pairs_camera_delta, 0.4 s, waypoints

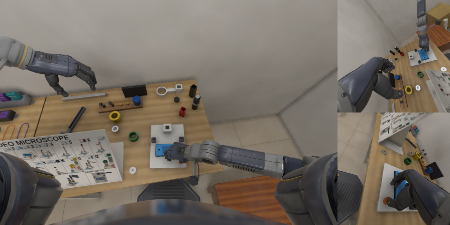R 32 224 711, 1 50 87, -95 -27 16, 38, tips 13 19 124, 23 72 126, 7 72 125, -10 40 66, -22 39 60. L -291 -74 482, 0 49 87, -93 31 -18, 69, tips 15 -5 125, 21 -89 126, 4 -89 125, -12 -90 122, -27 -89 109. Base. Head 0 60. Camera 773, 0 -50 -87

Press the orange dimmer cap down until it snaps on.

R: position x=+4 y=+2 z=+4 rotation rx=+0.3 ry=-0.6 rz=+0.3 grip=-7 thumb thumb_x=+4 thumb_y=+8 thumb_z=+1 index index_x=+0 index_y=+0 index_z=+0 middle middle_x=+0 middle_y=+0 middle_z=+0 ring ring_x=+0 ring_y=+0 ring_z=+0 little little_x=+0 little_y=+0 little_z=+0 | L: position x=+0 y=-1 z=+1 rotation rx=-0.1 ry=-0.1 rz=+0.0 grip=+1 thumb thumb_x=+0 thumb_y=+0 thumb_z=+0 index index_x=+0 index_y=+1 index_z=+0 ring ring_x=+0 ring_y=+0 ring_z=+0 little little_x=+0 little_y=+0 little_z=+0 | base forward=+0 left=+0 turn_left=+0.0 | head pan=+0.1 tilt=-0.1
